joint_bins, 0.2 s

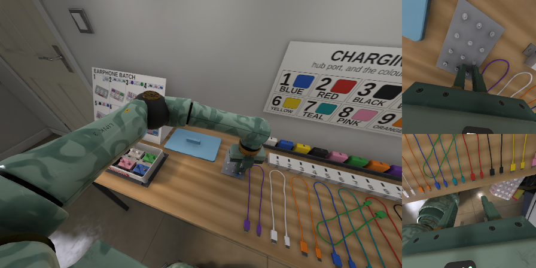R joints 121 108 -95 136 140 -128 74, 304 -439 931, 1 0 -100, 0 -100 0, 56. L joints 99 4 -103 78 114 -90 116, 517 -25 783, 0 0 -100, 25 -97 0, 16. Torso joints 219. Base. Camera 196 27 1255, 67 24 -70, 34 -94 0

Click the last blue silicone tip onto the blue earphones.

128 128 128 128 128 128 128 130 127 128 128 127 127 129 127 37 128 128 128 128
